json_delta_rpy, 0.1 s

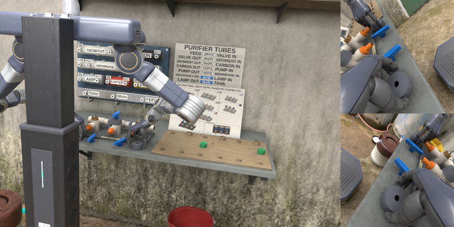R 348 -169 18, 0 0 -100, -3 100 0, 53, tips 15 10 124, 24 78 125, 6 77 125, -10 43 56, -22 42 51. L 342 160 17, 0 0 -100, -2 100 0, 53, tips 15 -12 124, 24 -80 125, 6 -79 125, -10 -43 56, -22 -41 51. Base. Camera -1054 -605 582, 95 19 -26, 21 -97 7

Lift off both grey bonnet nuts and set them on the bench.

{"right": {"position": {"x": 0.3, "y": 0.0, "z": -0.2}, "grip": 0.61, "thumb": {"thumb_x": 0.1, "thumb_y": -1.9, "thumb_z": 0.0}, "index": {"index_x": 0.0, "index_y": 1.5, "index_z": 0.1}, "middle": {"middle_x": 0.0, "middle_y": 1.5, "middle_z": 0.2}}, "left": {"position": {"x": -0.6, "y": -0.2, "z": -0.4}, "rotation": {"roll": 0.0, "pitch": 0.0, "yaw": 0.2}, "grip": 0.61, "thumb": {"thumb_x": 0.0, "thumb_y": 2.0, "thumb_z": 0.0}, "index": {"index_x": 0.1, "index_y": -1.5, "index_z": 0.1}, "middle": {"middle_x": 0.0, "middle_y": -1.3, "middle_z": 0.0}}}
